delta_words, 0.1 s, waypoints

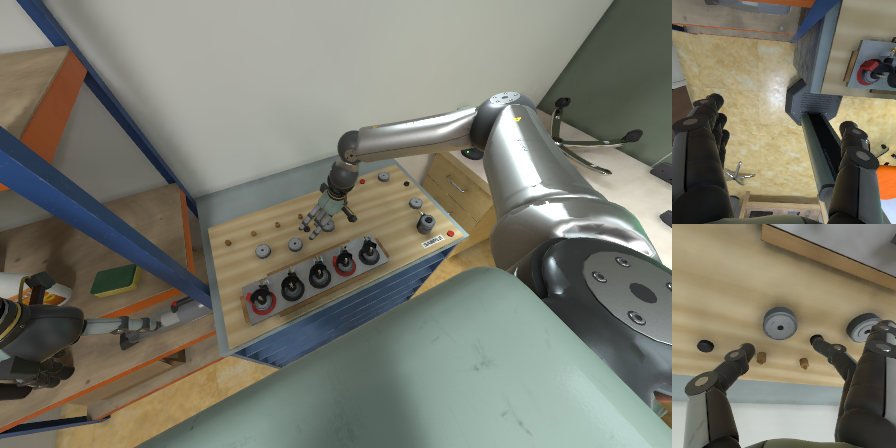R -29 623 476, -21 97 13, -68 -5 -73, 67, tips 0 -43 145, 23 98 134, 0 41 147, -23 102 129. L -409 445 55, 0 100 0, 90 0 43, 126, tips 0 76 145, 23 -74 147, 0 -74 147, -23 -74 147. Base. Camera 1550, 0 81 58, 100 0 0

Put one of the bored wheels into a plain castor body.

R down 10 tipaway 0 close 3t500502500i500505495m500498500r500500501 L right 0 B500500500
